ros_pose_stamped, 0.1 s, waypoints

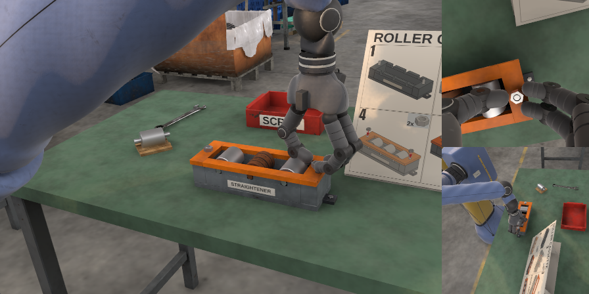R 681 -315 921, 0 0 -100, -4 -100 0, 16, tips 0 -20 159, 15 18 160, -15 19 161. Base. Camera 63 -713 1306, 63 65 -42, 69 -72 -8
pose: {position: {x: 0.6812, y: -0.3151, z: 0.9211}, orientation: {x: -1.000, y: 0.022, z: 0.001, w: 0.002}}
gripper: {position: 0.0161}
thumb: {thumb_x: 0.0000, thumb_y: -0.0203, thumb_z: 0.1586}
index: {index_x: 0.0152, index_y: 0.0180, index_z: 0.1598}
middle: {middle_x: -0.0152, middle_y: 0.0187, middle_z: 0.1605}
base: {forward: 0.0000, left: 0.0000, turn_left: 0.000}

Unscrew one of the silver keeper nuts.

pose: {position: {x: 0.6822, y: -0.3162, z: 0.9216}, orientation: {x: -0.972, y: 0.233, z: 0.001, w: 0.003}}
gripper: {position: 0.0166}
thumb: {thumb_x: 0.0000, thumb_y: -0.0205, thumb_z: 0.1585}
index: {index_x: 0.0152, index_y: 0.0183, index_z: 0.1599}
middle: {middle_x: -0.0152, middle_y: 0.0185, middle_z: 0.1606}
base: {forward: -0.0001, left: 0.0001, turn_left: 0.000}
